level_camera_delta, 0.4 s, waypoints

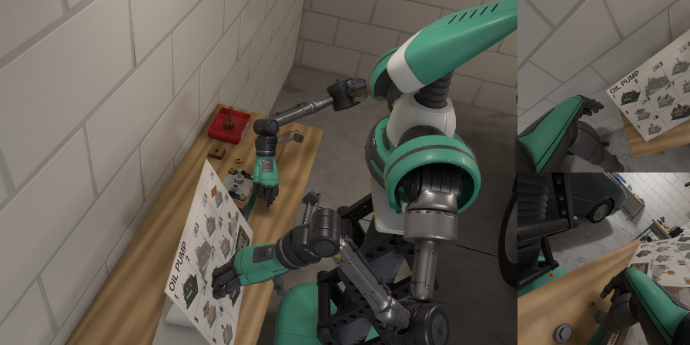R 145 1085 1092, 1 100 0, 12 0 -99, 12, tips 15 28 124, 16 66 125, 7 44 74, -10 40 66, -21 39 59. L 68 790 554, 0 100 0, 100 0 -9, 96, tips 15 12 123, 21 -106 124, 4 -106 125, -13 -107 122, -28 -104 102. Base. Camera 1132, 7 67 74, 99 -11 0

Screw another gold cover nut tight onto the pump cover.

R503510498500498500500t500500500i500500500m500500500l500500499 L500500500 B500500500
